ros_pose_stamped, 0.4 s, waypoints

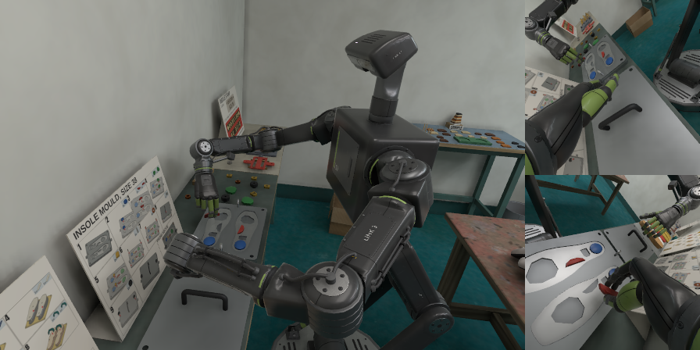R 474 -174 78, 0 0 -100, -22 98 0, 12, tips 15 31 125, 24 57 126, 7 59 125, -10 41 64, -21 39 58. L 465 183 82, 0 -1 -100, 21 98 -1, 0, tips 65 -95 79, 23 -80 105, 5 -84 111, -13 -78 106, -31 -68 91. Base. Camera 417 799 699, -10 -89 -44, -99 9 5
right_pose: {position: {x: 0.4742, y: -0.1736, z: 0.0783}, orientation: {x: 0.111, y: -0.994, z: 0.001, w: 0.000}}
right_gripper: {position: 0.0121}
right_thumb: {thumb_x: 0.0146, thumb_y: 0.0312, thumb_z: 0.1246}
right_index: {index_x: 0.0238, index_y: 0.0573, index_z: 0.1259}
right_middle: {middle_x: 0.0066, middle_y: 0.0593, middle_z: 0.1249}
right_ring: {ring_x: -0.0096, ring_y: 0.0406, ring_z: 0.0644}
right_little: {little_x: -0.0214, little_y: 0.0392, little_z: 0.0578}
left_pose: {position: {x: 0.4645, y: 0.1827, z: 0.0823}, orientation: {x: 0.107, y: 0.994, z: -0.003, w: 0.001}}
left_gripper: {position: 0.0000}
left_thumb: {thumb_x: 0.0645, thumb_y: -0.0953, thumb_z: 0.0794}
left_index: {index_x: 0.0231, index_y: -0.0805, index_z: 0.1048}
left_middle: {middle_x: 0.0045, middle_y: -0.0839, middle_z: 0.1111}
left_ring: {ring_x: -0.0134, ring_y: -0.0784, ring_z: 0.1058}
left_little: {little_x: -0.0315, little_y: -0.0685, little_z: 0.0912}
base: {forward: 0.0000, left: 0.0000, turn_left: 0.000}

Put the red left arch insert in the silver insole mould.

right_pose: {position: {x: 0.4552, y: -0.1718, z: 0.0667}, orientation: {x: 0.456, y: -0.890, z: 0.001, w: 0.003}}
right_gripper: {position: 0.0000}
right_thumb: {thumb_x: 0.0152, thumb_y: 0.0338, thumb_z: 0.1244}
right_index: {index_x: 0.0241, index_y: 0.0542, index_z: 0.1258}
right_middle: {middle_x: 0.0065, middle_y: 0.0585, middle_z: 0.1246}
right_ring: {ring_x: -0.0097, ring_y: 0.0407, ring_z: 0.0649}
right_little: {little_x: -0.0212, little_y: 0.0391, little_z: 0.0583}
left_pose: {position: {x: 0.4644, y: 0.1829, z: 0.0823}, orientation: {x: 0.107, y: 0.994, z: -0.003, w: 0.001}}
left_thumb: {thumb_x: 0.0651, thumb_y: -0.0962, thumb_z: 0.0793}
left_index: {index_x: 0.0231, index_y: -0.0799, index_z: 0.1045}
left_middle: {middle_x: 0.0044, middle_y: -0.0846, middle_z: 0.1106}
left_ring: {ring_x: -0.0134, ring_y: -0.0783, ring_z: 0.1058}
left_little: {little_x: -0.0315, little_y: -0.0690, little_z: 0.0909}
base: {forward: 0.0001, left: -0.0001, turn_left: 0.000}
